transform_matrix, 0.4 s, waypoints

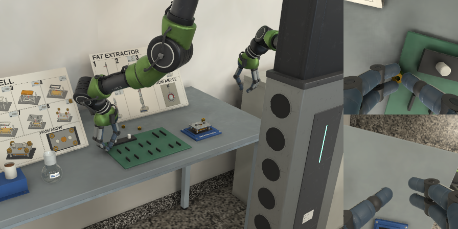R 389 -289 142, 0 0 -100, -95 -32 0, 20, tips 0 -19 146, 12 18 146, -12 18 146. L 434 339 24, 0 0 -100, 17 -99 0, 2, tips 0 10 145, 12 -9 147, -12 -9 146. Base. Camera -678 854 681, 75 -53 -40, -57 -82 2
right matrix: 0.320 -0.947 -0.002 0.389 -0.947 -0.320 -0.004 -0.289 0.003 0.003 -1.000 0.142; gripper: 0.020; thumb: 0.000 -0.019 0.146; index: 0.012 0.018 0.146; middle: -0.012 0.018 0.146
left matrix: 0.985 0.170 -0.003 0.434 0.170 -0.985 0.001 0.339 -0.003 -0.001 -1.000 0.024; gripper: 0.002; thumb: 0.000 0.010 0.145; index: 0.012 -0.009 0.147; middle: -0.012 -0.009 0.146
base: 0.000 0.000 0.000

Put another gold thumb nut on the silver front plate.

right matrix: 0.320 -0.947 -0.002 0.389 -0.947 -0.320 -0.005 -0.289 0.004 0.004 -1.000 0.142; thumb: 0.000 -0.019 0.145; index: 0.012 0.019 0.147
left matrix: 0.978 0.209 0.005 0.433 0.209 -0.978 0.000 0.334 0.005 0.001 -1.000 0.055; gripper: 0.000; thumb: 0.000 0.003 0.142; index: 0.012 -0.003 0.145; middle: -0.012 -0.004 0.144
